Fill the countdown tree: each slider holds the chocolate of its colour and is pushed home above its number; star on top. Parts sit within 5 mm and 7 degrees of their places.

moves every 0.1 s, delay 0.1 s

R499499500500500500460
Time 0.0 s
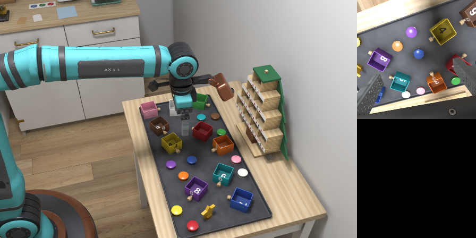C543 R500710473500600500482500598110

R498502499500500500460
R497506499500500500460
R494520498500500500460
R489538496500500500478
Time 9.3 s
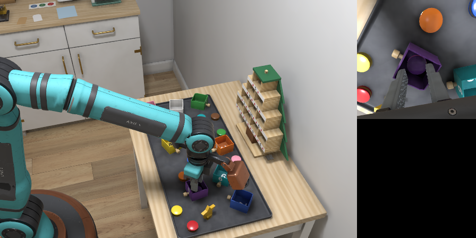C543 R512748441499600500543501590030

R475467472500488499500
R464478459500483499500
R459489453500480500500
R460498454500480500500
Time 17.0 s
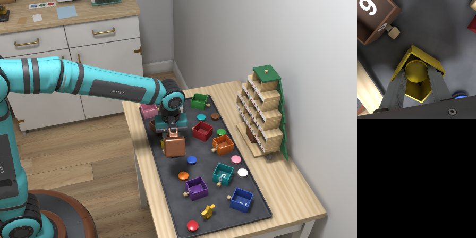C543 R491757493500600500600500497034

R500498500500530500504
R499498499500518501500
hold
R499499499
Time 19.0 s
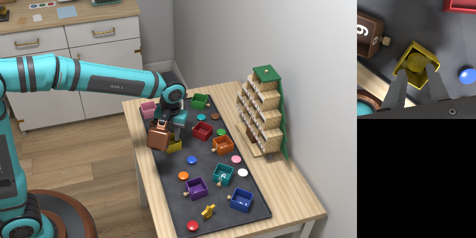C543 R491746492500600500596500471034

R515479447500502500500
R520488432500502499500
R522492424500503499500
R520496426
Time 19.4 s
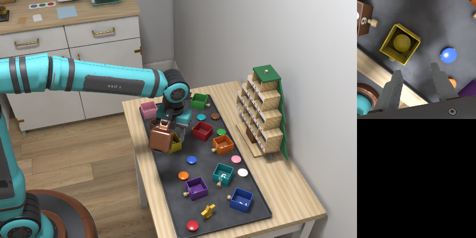C543 R496740478500600501595500469044

R517502434
R512516452499501500500
R508529469499501500500
R504532484
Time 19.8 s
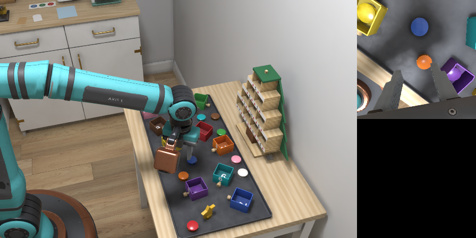C543 R501741459500600501595500467044

R501528493
R500517498
hold
R499503500
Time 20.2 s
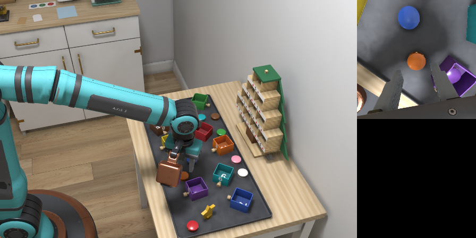C543 R501750457500600500594500467044

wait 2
R499499500
R499500500
R499507500
R499514501
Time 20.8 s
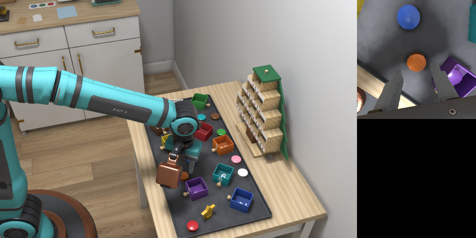C543 R501750457500600500594500467044

R500521501
R500523501
R499519500
R499513500
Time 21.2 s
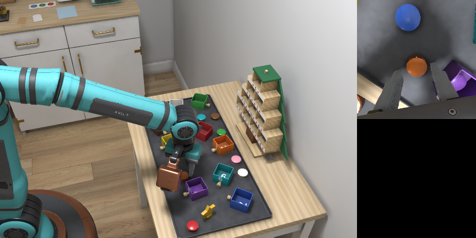C543 R502756457500600500594500467044

hold
R499502500
hold
R499500500500500500487
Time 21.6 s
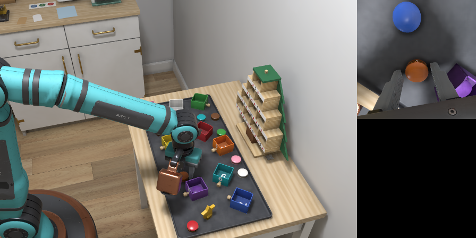C543 R501759457500600500594500467044

hold
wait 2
R500498500
R500495500
R501489501
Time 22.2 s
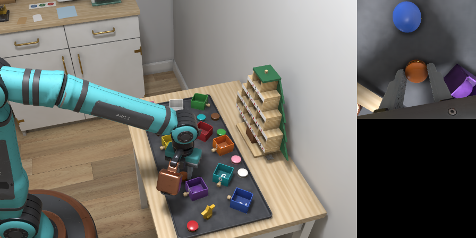C543 R501759457500600500594500467034

R506476506501500499500
R513464513502499499500
R522456521503499499500
R531454529504498498500
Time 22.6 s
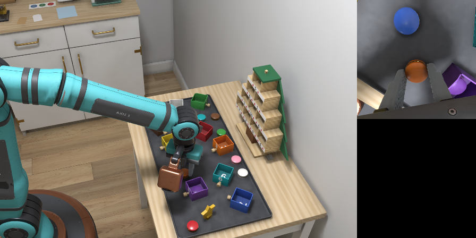C543 R504753459501600501594500467034

R538459536506497498500
R544466542507497498500
R548477547508497498500
R551487549509497497500
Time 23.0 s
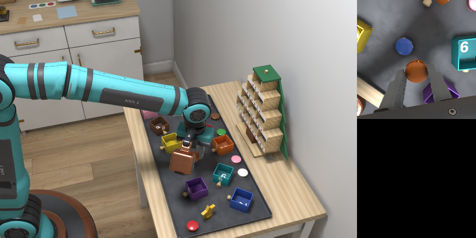C543 R515741469502600506595500470034

R551498549509497497500
R550508548509497497500
R544520542508497498500
R537529535506497498500
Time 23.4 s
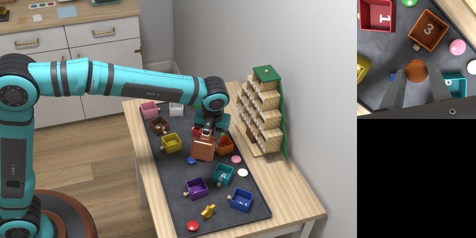C543 R530740483504599515596500472034

R525529525505498498500
R515525515
R507515507
hold
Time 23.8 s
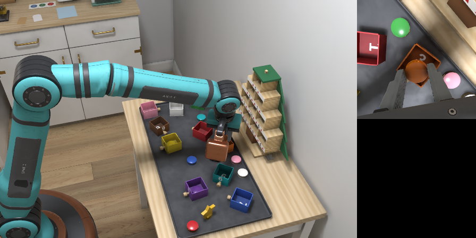C543 R538748491505598520597500475034

hold
hold
hold
R499502500
R499505500
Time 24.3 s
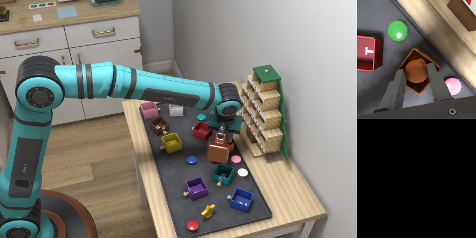C543 R539750491506598520597500475034

R498506498
R498505497499500501500
R498505497493500502500
R498506498486500504500
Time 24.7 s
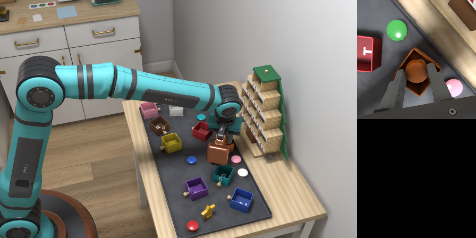C543 R539752491505598520597500474034

R499509500482500504500
R500512501483501504500
R500511501488502503500
R500509500493504502504
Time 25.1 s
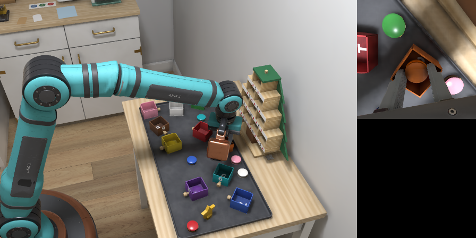C543 R538755491501600504597500474034

R499505499
hold
R499502500500501500495
R499502500500501500500
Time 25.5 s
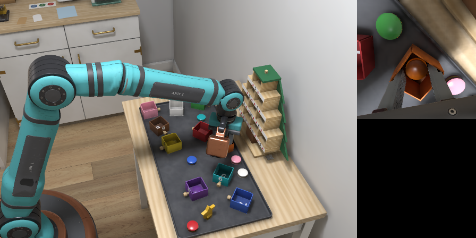C543 R539756491500600500596500471036

hold
hold
hold
hold
R499493500
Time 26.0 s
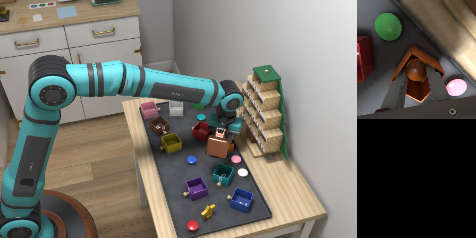C543 R538757491500600500596500471031

R499484500
R499468499
R497454498500498500500
R488452493500494500500
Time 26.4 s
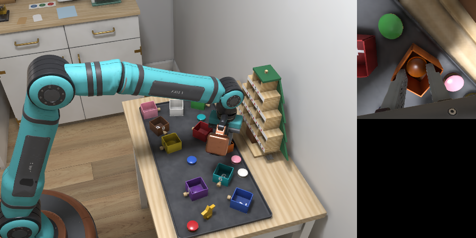C543 R538751491500600500596500471031

R474458486500488500513
R455471475500479500500
R439481466500472500500
R431490461500468500500
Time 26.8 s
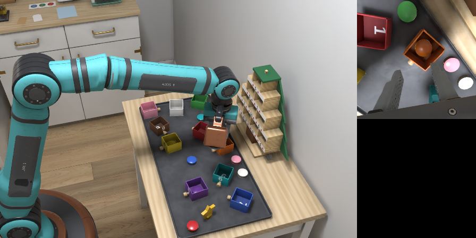C543 R529740485500600500599500487044

R433497462500469500500
R447512470500475500500
R464526480500483500500
R480533490
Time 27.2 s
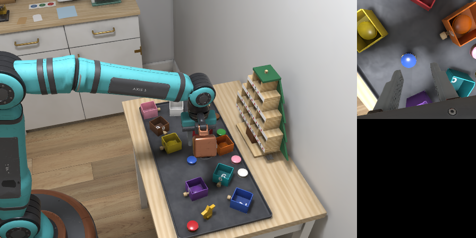C543 R511742476500600500599500515044

R491530495
R496520498
hold
hold
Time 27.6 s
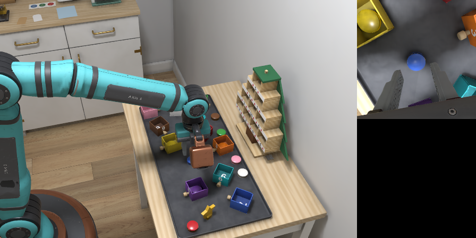C543 R509750475500600500598500519044

hold
hold
R499506500
R499514500
R499521500
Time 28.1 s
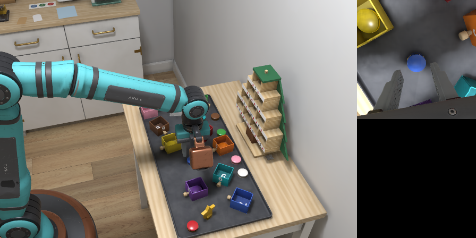C543 R509752475500600500598500518044

R499523500
R499519500
R499513500
R499507500500500500500
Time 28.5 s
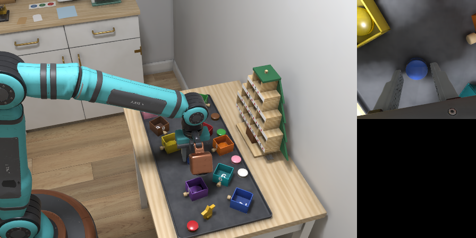C543 R509758475500600500598500518044

hold
R499500499
R499499499500500500487
hold
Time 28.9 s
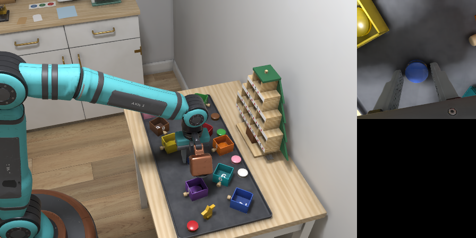C543 R509759475500600500598500518035

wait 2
R500498500
R500495500
R500489498
R502476490499500500500
R504463481498499500500
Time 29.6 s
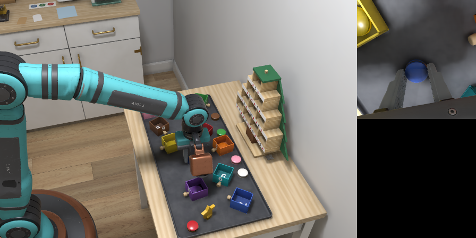C543 R509758474500600500598500518034

R509454468496499499500
R512452457495498499500
R517458448494498498500
R523466442493497498500
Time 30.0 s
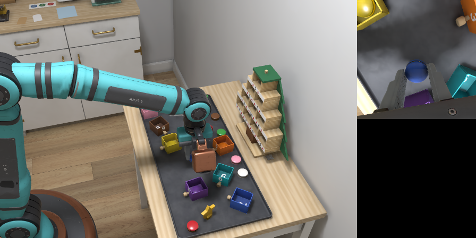C543 R512745465501600496598500520034

R531476441493497498500
R539485442493497499500
R548493446493498499500
R555499451493498498500
